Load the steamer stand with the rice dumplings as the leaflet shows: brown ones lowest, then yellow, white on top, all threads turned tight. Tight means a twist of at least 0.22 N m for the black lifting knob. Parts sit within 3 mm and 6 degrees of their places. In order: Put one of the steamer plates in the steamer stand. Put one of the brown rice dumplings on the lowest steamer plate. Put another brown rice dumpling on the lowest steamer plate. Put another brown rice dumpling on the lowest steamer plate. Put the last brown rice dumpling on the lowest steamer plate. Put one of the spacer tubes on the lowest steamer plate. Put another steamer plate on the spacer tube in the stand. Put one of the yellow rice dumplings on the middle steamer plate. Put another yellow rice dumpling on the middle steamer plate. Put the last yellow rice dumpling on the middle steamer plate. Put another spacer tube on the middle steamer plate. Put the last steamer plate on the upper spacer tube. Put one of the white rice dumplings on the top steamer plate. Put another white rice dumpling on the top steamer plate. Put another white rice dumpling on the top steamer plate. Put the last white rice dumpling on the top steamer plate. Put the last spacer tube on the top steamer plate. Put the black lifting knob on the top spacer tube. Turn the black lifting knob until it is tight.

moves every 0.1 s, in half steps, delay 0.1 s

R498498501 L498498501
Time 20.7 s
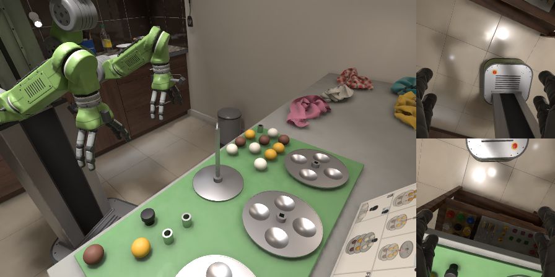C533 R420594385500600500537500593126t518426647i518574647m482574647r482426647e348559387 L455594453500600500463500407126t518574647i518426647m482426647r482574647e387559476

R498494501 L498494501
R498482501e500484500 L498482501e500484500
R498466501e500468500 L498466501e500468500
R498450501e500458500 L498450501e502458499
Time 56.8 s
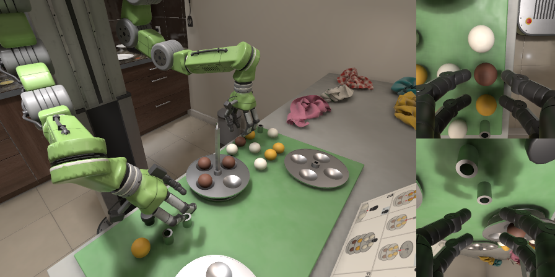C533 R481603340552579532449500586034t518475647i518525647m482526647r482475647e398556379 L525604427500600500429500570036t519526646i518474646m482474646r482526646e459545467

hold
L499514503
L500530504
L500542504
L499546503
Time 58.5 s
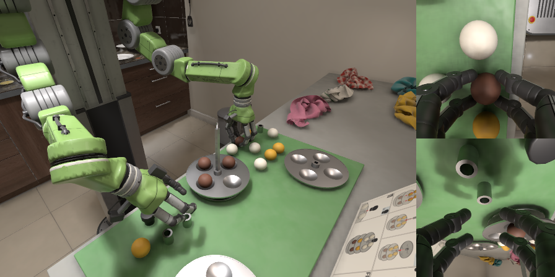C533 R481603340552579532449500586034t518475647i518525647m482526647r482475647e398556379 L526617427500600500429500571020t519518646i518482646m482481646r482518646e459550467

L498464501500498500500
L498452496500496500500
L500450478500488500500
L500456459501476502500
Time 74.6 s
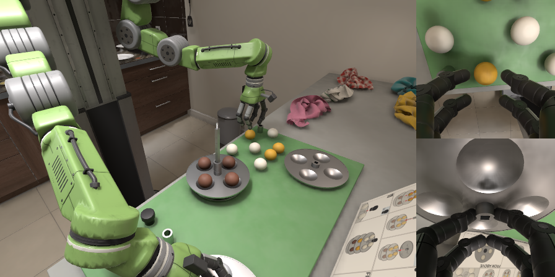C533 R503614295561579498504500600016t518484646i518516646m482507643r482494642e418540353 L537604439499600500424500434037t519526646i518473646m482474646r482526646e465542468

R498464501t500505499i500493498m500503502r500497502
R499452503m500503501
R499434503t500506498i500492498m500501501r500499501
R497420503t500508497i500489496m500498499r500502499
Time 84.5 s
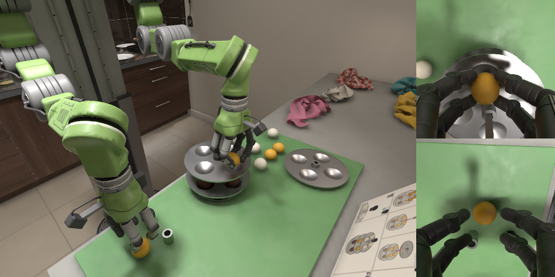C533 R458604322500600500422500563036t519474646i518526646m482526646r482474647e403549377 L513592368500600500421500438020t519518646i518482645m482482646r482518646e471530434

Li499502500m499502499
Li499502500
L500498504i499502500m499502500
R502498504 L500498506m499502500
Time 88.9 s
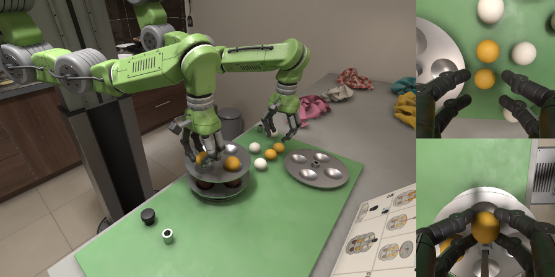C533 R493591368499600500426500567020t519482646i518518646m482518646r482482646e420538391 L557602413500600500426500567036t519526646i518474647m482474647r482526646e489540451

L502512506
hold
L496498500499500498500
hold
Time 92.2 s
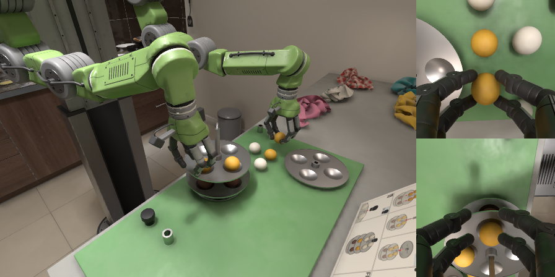C533 R487589357511599512426500568031t519476646i518523646m482523646r482477646e414538386 L558604415501600500433501574020t519518646i518482646m482482646r482518646e489542452

R443536407538500467500 L449434493501548502500
R444540409535502466500i500501500r500499500 L434452493501558502500
R447540416531502470500 L424468491501564502500
R458536431523502477500 L420480490503568501500
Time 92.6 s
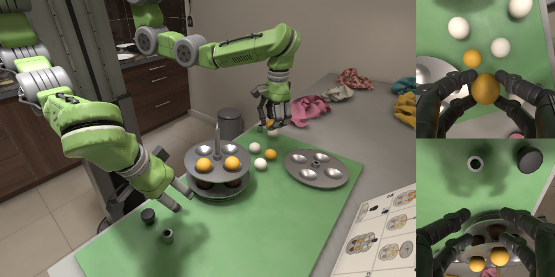C533 R476596338533587537426499568035t519474647i518525647m482525647r482475647e405543374 L547591414501600499463501593020t519518646i518482646m482482646r482518646e483540453

R467532447515502485500 L422488490501568502500
R480526469507502491500 L423492487502568504500
R492520490 L422494485502568504500
R496510502500500500500 L415494479501568502500
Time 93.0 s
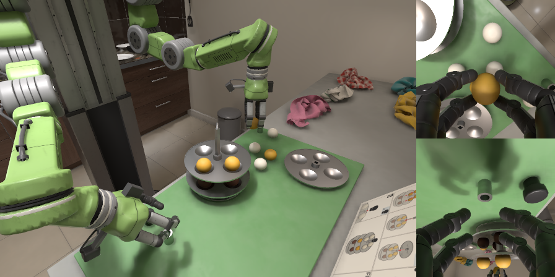C533 R471602328542579545427500568035t519474647i518525647m482525647r482475647e403545365 L531588411501600500511500599020t519518646i518482646m482482646r482518646e471542456

R499502503 L410492473501564502500
L406490462501548502500
L404490452501532502500
L405492445501516502500
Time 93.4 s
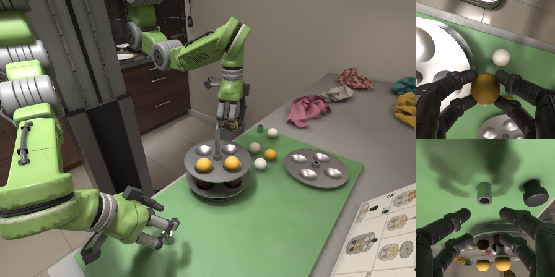C533 R471603328542579546427499568035t519474647i518525647m482525647r482475647e403545364 L513586404501600500549500587020t519518646i518482646m482482646r482518646e462544458

L411494442
L423500446499502503500
R499498503 L437508453
L460518462
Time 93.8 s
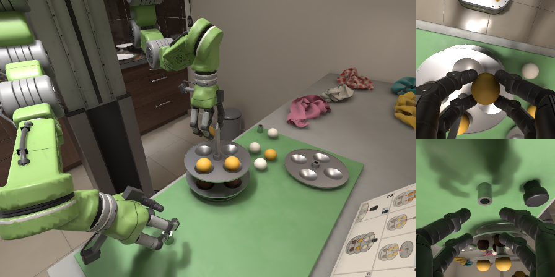C533 R471604328542579545427500568035t519474647i518525647m482525647r482475647e403545364 L495586392501600500553499585020t519518646i518482646m482482646r482518646e456542457

L483526475
L498524486
L502518495
L502510499
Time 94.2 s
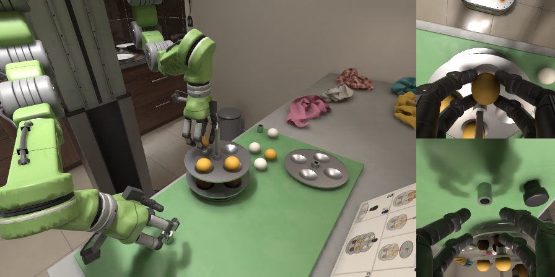C533 R471603328542579545427500568035t519474647i518525647m482525647r482475647e403545364 L492591387500600500553500585020t519518646i518482646m482482646r482518646e456543454

hold
hold
hold
hold
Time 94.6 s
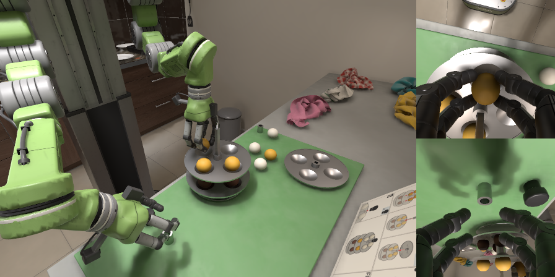C533 R471603328542579545427500568035t519474647i518525647m482525647r482475647e403545364 L492592387500600500553500585020t519518646i518482646m482482646r482518646e456544453

hold
L502498504
R502498504
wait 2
L499500503
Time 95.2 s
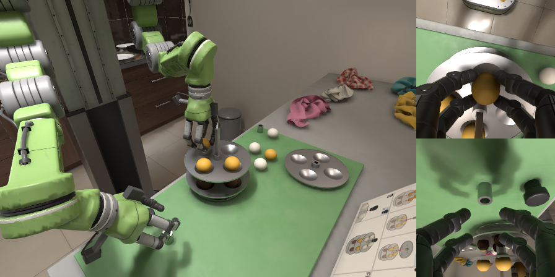C533 R471603328542579545427500568035t519474647i518525647m482525647r482475647e403545364 L493592387500600500553500585020t519518646i518482646m482482646r482518646e456544454

hold
Re502488499 L499504503e500492500
L500512504e501498502
L500518504
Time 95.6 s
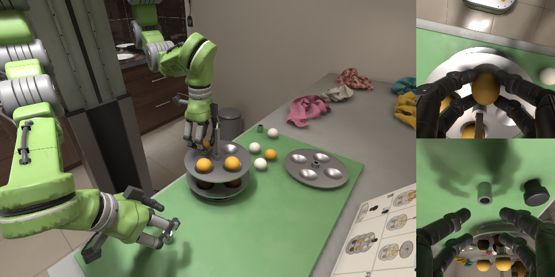C533 R471603328542579545427499568035t519474647i518525647m482525647r482475647e403545364 L493592387500600500553500585020t519518646i518482646m482482646r482518646e456544454

L500518504
L499508503t500499500i500501500m500502500r500498500
L499504503t500499500i500501500m500501500r500499500
L499502503t500501500i500499500m500499500r500501500
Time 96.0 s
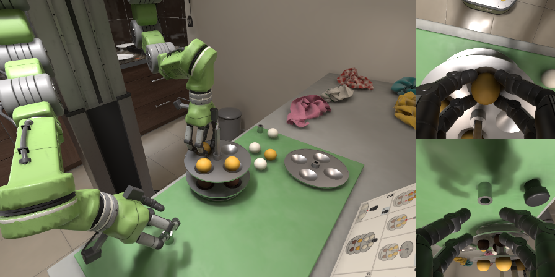C533 R471603328542579545427500568035t519474647i518525647m482525647r482475647e403544364 L493596387500600500553500585020t519518646i518482646m482482646r482518646e456545454

Lt500502500i500498500m500498500r500502500
Lt500503500i500497500m500497500r500503500
Lt500503500i500497500m500497500r500503500
Lt500505500i500495500m500493500r500505500
Li500495500m500492500r500505500
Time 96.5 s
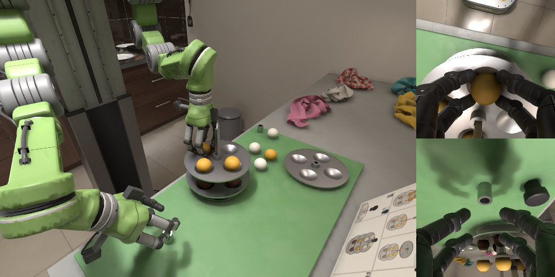C533 R471603328542579545427500568035t519474647i518525647m482525647r482475647e403544364 L493596387500600500553500585026t519521646i518479646m482480646r482521646e456545454

L499496503t500503501m500492501r500504501
L497486503m500494501r500503501
L498472505t500501500m500499500
L499460507i500499501m500502500
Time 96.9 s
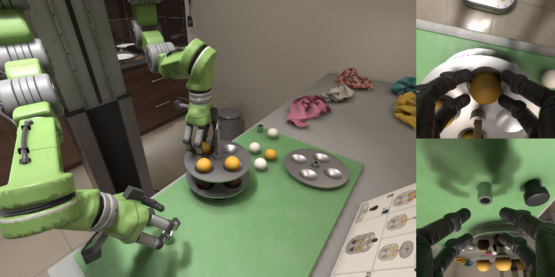C533 R471603328542579545427500568035t519474647i518525647m482525647r482475647e403544364 L493595387500600500553500585035t519526647i518475646m482471647r482526647e456545454

L508460518
L520468533500502500500
L537484552
L554502566500504500500
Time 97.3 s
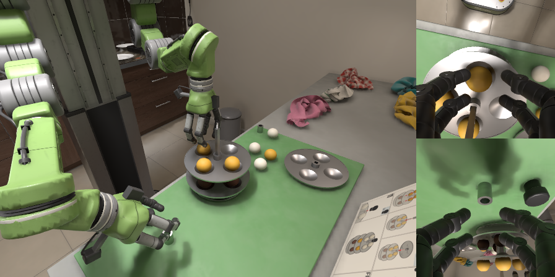C533 R471603328542579545427500568035t519474647i518525647m482525647r482475647e403544364 L494587391500600500554500584037t519526646i518473647m482473647r482526647e456541456

L566516574500506500500
L574522573502506499500
L583526563502506499500
L591528546502506499500
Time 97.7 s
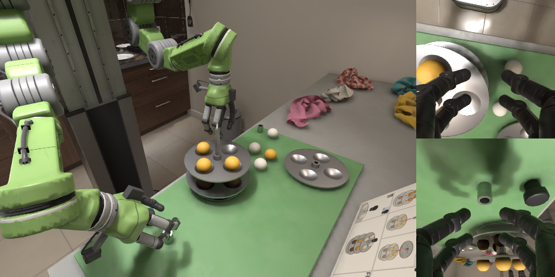C533 R471603328542579545427500568035t519474647i518525647m482525647r482475647e403544364 L508590405500600499557501582037t519526646i518474647m482473647r482526647e457544461

L597528524502506499500
L604526504501506497500
L604526489499506498500
L598524480498506496500
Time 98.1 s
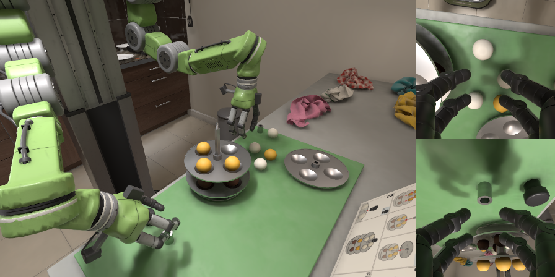C533 R471603328542579545427500568035t519474647i518525647m482525647r482475647e403544364 L528596411499600500560500580037t519526646i518474647m482473647r482526647e469546457

L587524479
L568522480498502496500
L544520486498502496500
L521518493
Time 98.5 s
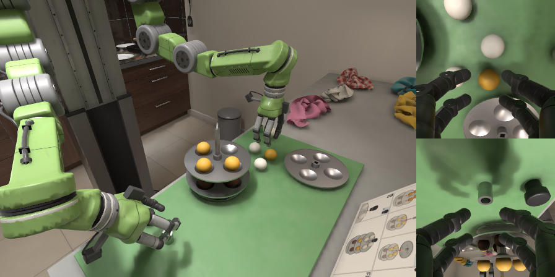C533 R471604328542579545427500568035t519474647i518525647m482525647r482475647e403544364 L547602407498600500562501578037t519526646i518474647m482473647r482526647e483543450

L506514498
hold
hold
hold
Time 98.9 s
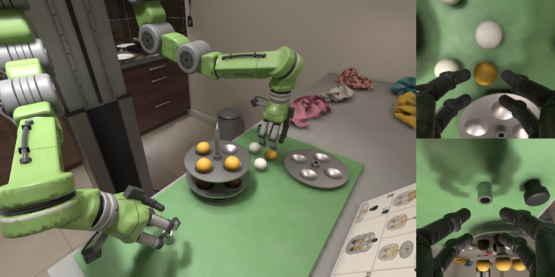C533 R471603328542579545427500568035t519474647i518525647m482525647r482475647e403544364 L550605406500600500563500578037t519526646i518474647m482473647r482526647e485544449

hold
hold
L498512501
L497528503
L497542503
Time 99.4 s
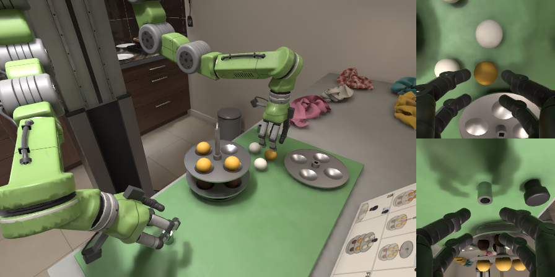C533 R471603328542579545427500568035t519474647i518525647m482525647r482475647e403544364 L550606406500600500563500578037t519526646i518474647m482473647r482526647e485544449

L499546503
L498540501
L496528502t500498501i500504500m500503500r500497500
L496514502t500492501i500509500m500509500r500491500
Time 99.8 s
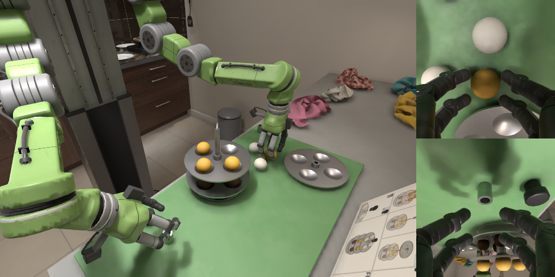C533 R471603328542579545427500568035t519474647i518525647m482525647r482475647e403544364 L550615406500600500563500578037t519526646i518474647m482473647r482526647e485547449

Lt500488500i500512500m500512500r500488500
L499500503t500496499i500506499m500506499r500494499
Lt500497498i500508497m500505498r500494498
Lr500494497
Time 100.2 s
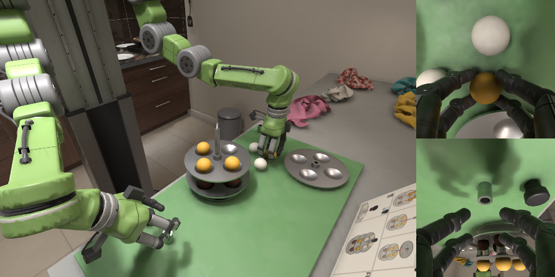C533 R471603328542579545427500568035t519474647i518525647m482525647r482475647e403544364 L549617406500600500563500578023t519519647i518480648m482481647r482520647e485548449

Lt500498499i500505498m500502499r500495498
Li500503498r500496498
Lr500497499
L498490501
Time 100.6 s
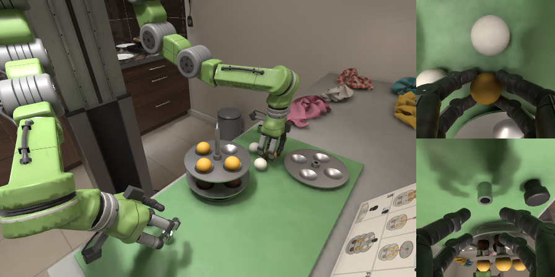C533 R471603328542579545427500568035t519474647i518525647m482525647r482475647e403544364 L550617406500600500563500578022t519519646i518481646m482481646r482519646e485548449

L498478501i500504499
L498462501
L496446502500502500500
L494428500501508502500
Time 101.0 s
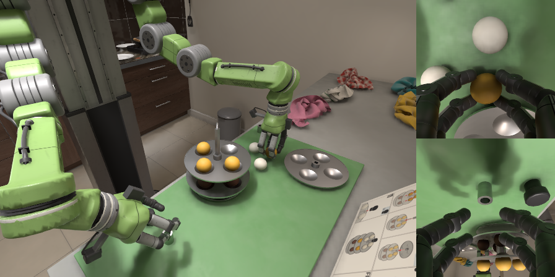C533 R471603328542579545427500568035t519474647i518525647m482525647r482475647e403544364 L550613406500600500563500578022t519519646i518481646m482482646r482519646e485547449

L490418498501516502500m500502499r500497499
L477420492500532500500t499496499i500506499m500504499r500495499
L461434486500548500500
L446448479501560502500m500504499
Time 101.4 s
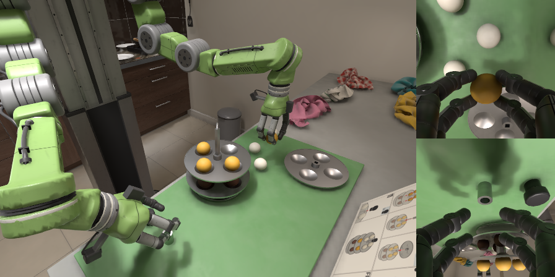C533 R471603328542579545427500568035t519474647i518525647m482525647r482475647e403544364 L547598405500600499572500569021t519519646i518482646m482482646r482518646e483542449

L437460474503566501500t500496499i500506499m500505499r500495499
L435472473503568501500
L435480473501568502500r500494498
L432486472501568502500t500496499i500506498m500505499
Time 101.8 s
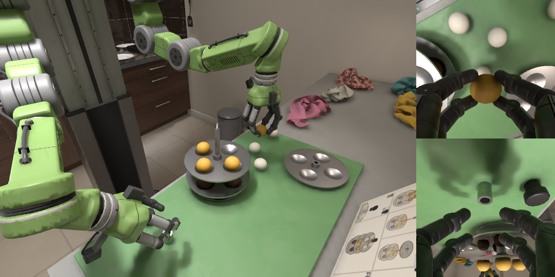C533 R471603328542579545427500568035t519474647i518525647m482525647r482475647e403544364 L536589400501600500595499530019t518518646i518483646m482483646r482517646e477541448

L431490470501566502500
L431494470501562502500
L431500470499554503500
L446512475498540501500
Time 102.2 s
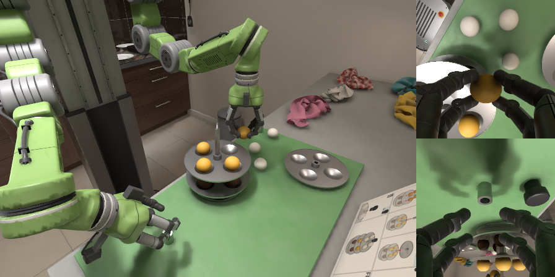C533 R471603328542579545427500568035t519474647i518525647m482525647r482475647e403544364 L521587393500600500598500483017t519517646i518484646m482484646r482516646e470543448

L461522480500526500500
L477524488
L489520494
L497510497
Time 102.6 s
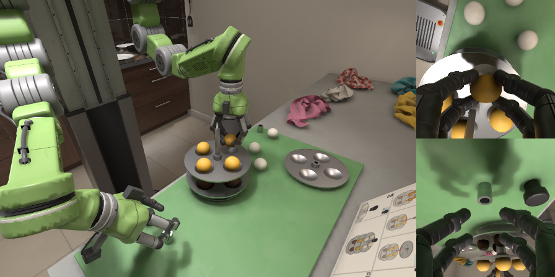C533 R471603328542579545427500568035t519474647i518525647m482525647r482475647e403544364 L512590389501600500593500462017t519517646i518484646m482484646r482516646e466546448

L498502501498500501500
Le506516493
L499498503
hold
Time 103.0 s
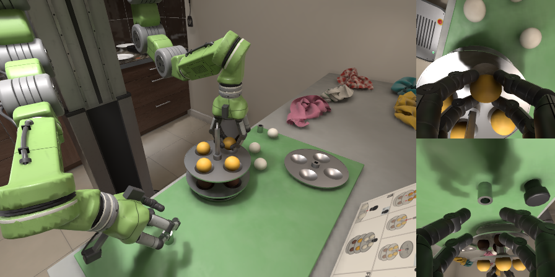C533 R471603328542579545427500568035t519474647i518525647m482525647r482475647e403544364 L512592388500600500593500463017t519517646i518484646m482484646r482516646e466547448

hold
R503512507 L498508505
R507526512 L498516505
R511536515 L498518505
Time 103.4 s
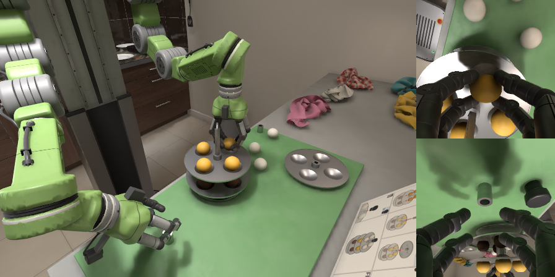C533 R472605329542579546427499568035t519474647i518525647m482525647r482475647e403545364 L512593388500600500593500463017t519517646i518484646m482484646r482516646e466548448

R511540515 L499512503500500500500i500504499r500497499
R511534515 L499508503t500499500i500501500m500501500r500499500
R507524510t500503500i500497500m500497500r500503500 Lt500501500i500499500m500499500r500501500
R502512506t500509500i500491500m500491500r500509500 Lt500502500i500499500m500498500
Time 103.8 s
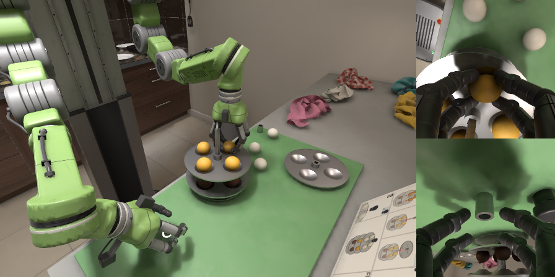C533 R474613332542579546427499568035t519474647i518525647m482525647r482475647e404547365 L512596388500600500593500463017t519517646i518484646m482484646r482516646e466550448

R500504504t500507500i500494500m500494500r500506500 Lt500502500i500498500m500498500r500502500
Rt500505498i500493498m500493498r500507498 Lt500503500i500497500m500497500r500503500
Rt500505498i500492498m500493498r500507498 L499500503t500506500i500493500m500493500r500507500
Ri500493498 Lt500508500i500491500m500490500r500510501
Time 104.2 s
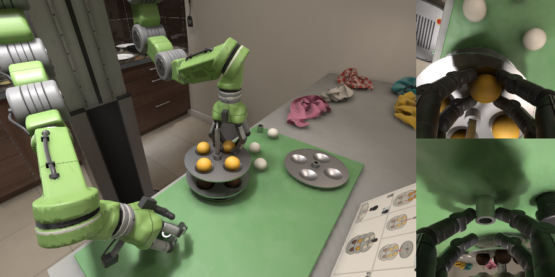C533 R474614332542579545427500568021t519482646i518518646m482517646r482483646e404548365 L512596389500600500593500463023t519520646i518481646m482481646r482518646e466550448

Rt500503500i500496499m500497500r500503500 L499498503t500505500i500490500r500507501
L499490503i500492500m500493500
L501480502m500498500
Rt500504499i500496499 L504466505i500501500m500501500
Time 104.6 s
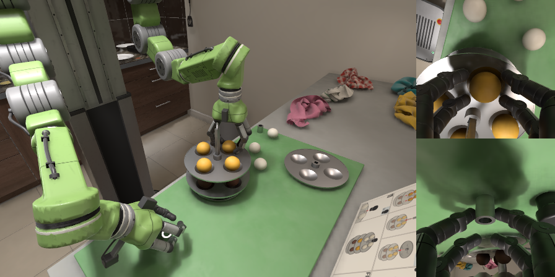C533 R475614332542579545427500568019t519482647i518517646m482513645r482487645e404548365 L512594389500600500593500462040t519526646i518471646m482472646r482526647e466549448

Rt500505499i500495499m500499500r500501500 L510456504498496501500t500499500r500499500
R499490503i500495499m500498499r500502499 L530462500496490502500m500502500r500497499
R499480503t500503499 L553476493494482502500t500495499i500506499m500506499r500492498
R500462500i500496499m500498499 L577496487488470503500t500501500i500500501m500499500r500499500
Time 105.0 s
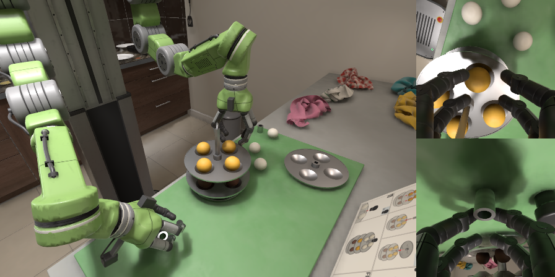C533 R474613332542579545427500568011t519486646i518513645m482512645r482488645e404548365 L517587388499600498594500467037t519525646i518472646m482474646r482524646e468545447

R501446502m500499500r500501500 L594508486484460503500t500497499i500505499m500504499r500497499
R501422502t500499501i500501501m500502502r500498502 L604518489481454501500t500502501i500500501m500499501r500504501
R500406504i500500501m500501501r500499501 L607522492480448500500
R500396506t500502499i500496499m500497499r500503499 L606524499477446497500
